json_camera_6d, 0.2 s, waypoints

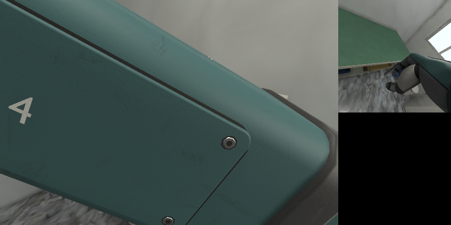R 201 242 213, -5 89 45, 100 8 -5, 15, tips 15 26 124, 16 68 125, 7 43 74. Base. Camera 535, 5 -92 -39
{"arm": {"position": [0.201, 0.242, 0.213], "rotation": [0.078, -0.444, 0.893, 0.996, 0.077, -0.048], "gripper": 0.015, "thumb": [0.015, 0.026, 0.124], "index": [0.016, 0.068, 0.125], "middle": [0.007, 0.043, 0.074]}, "base": [0.000, 0.000, 0.000]}

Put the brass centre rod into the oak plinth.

{"arm": {"position": [0.202, 0.244, 0.219], "rotation": [0.075, -0.447, 0.891, 0.996, 0.071, -0.048], "gripper": 0.019, "thumb": [0.015, 0.022, 0.124], "index": [0.015, 0.071, 0.125], "middle": [0.007, 0.043, 0.075]}, "base": [0.000, 0.000, 0.000]}
